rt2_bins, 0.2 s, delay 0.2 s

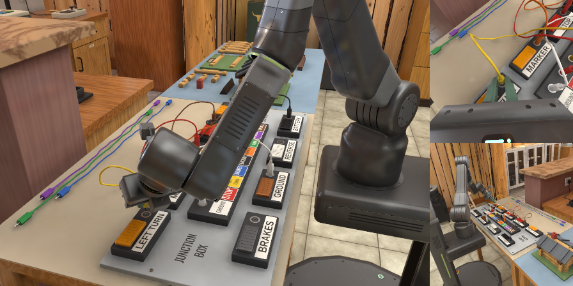R 499 312 74, 46 -45 -76, -71 -71 0, 13. Base. Camera 181 868 532, 26 -85 -46, -95 -30 0

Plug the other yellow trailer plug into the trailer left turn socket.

0 128 128 124 128 128 128 254 128 128 128
